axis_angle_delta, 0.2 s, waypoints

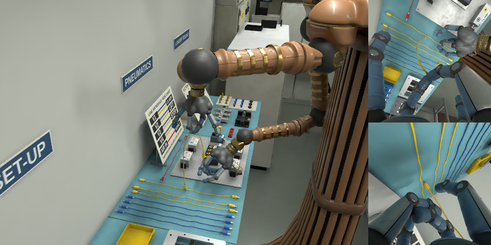R 503 66 87, 61 42 -67, 55 38 74, 0, tips 0 20 145, 30 0 179, 0 -23 111, -30 0 179. L 538 119 356, 0 0 -100, -29 -96 0, 0, tips 0 7 164, 115 0 177, 0 -7 163, -116 0 177. Base. Camera 252 1447 1071, 22 -87 -44, -97 -26 2

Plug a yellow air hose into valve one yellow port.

right position: 0.0 0.0 0.0; rotation: 0.75 0.13 0.65 0.1; thumb: 0.0 1.4 -2.3; index: 0.0 0.0 0.0; middle: 0.0 -0.2 0.3; ring: 0.0 0.0 0.0
left position: 0.0 0.0 0.0; gripper: 0.0; thumb: 0.0 -2.1 -2.0; index: 0.0 0.0 0.0; middle: 0.0 3.0 -3.2; ring: 0.0 0.0 0.0
base: 0.0 0.0 0.0
